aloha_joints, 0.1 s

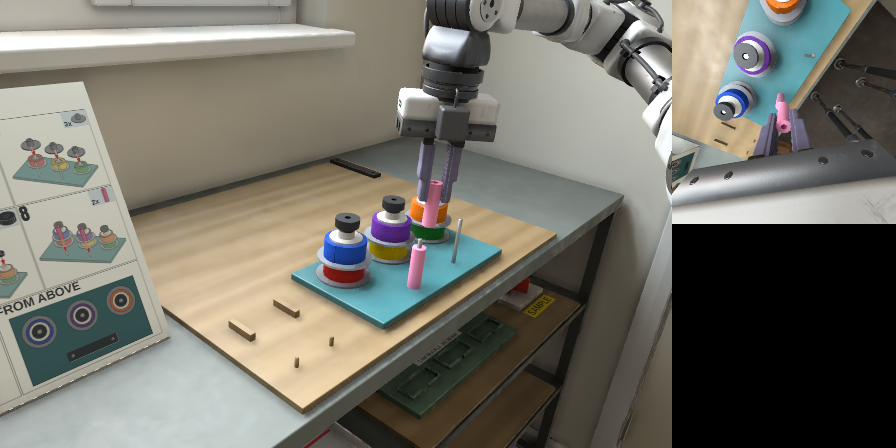R joints 56 103 -69 137 114 -94 131, 529 85 154, 0 0 -100, -72 -69 -1, 17. Torso joints 564. Base. Camera 185 676 404, 59 -70 -41, -74 -67 7
[0.974, 1.798, -1.204, 2.395, 1.989, -1.638, 2.284, 0.15, 0.564, 0.000, 0.000, 0.000]

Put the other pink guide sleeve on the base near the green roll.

[1.131, 1.743, -1.160, 2.416, 1.992, -1.705, 2.155, 0.00, 0.564, 0.000, 0.000, 0.000]
